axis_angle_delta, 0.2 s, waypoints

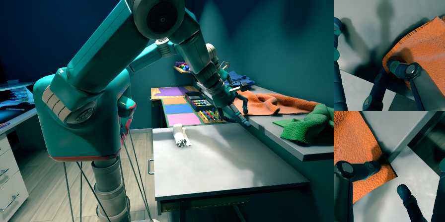R 556 -154 1067, 64 -1 -77, -77 8 -64, 35, tips 0 -24 123, 90 0 114, 0 24 123, -96 0 108. L 595 51 1094, 53 -1 -85, 83 -18 53, 0, tips 0 5 124, 76 0 122, 0 -3 126, -85 0 118. Base. Camera 276 -725 1298, 4 94 -33, 100 -5 -3

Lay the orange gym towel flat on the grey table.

right position: -0.2 0.0 -0.1; rotation: -0.13 0.99 -0.04 0.1; gripper: 3.3; thumb: 0.0 0.2 0.0; index: 0.4 0.0 -0.3; middle: 0.0 0.0 0.0; ring: 0.0 0.0 0.0
left position: 0.0 0.0 0.0; thumb: 0.0 -3.1 -2.6; index: 0.0 0.0 0.0; middle: 0.0 4.4 -4.4; ring: -0.1 0.0 0.0
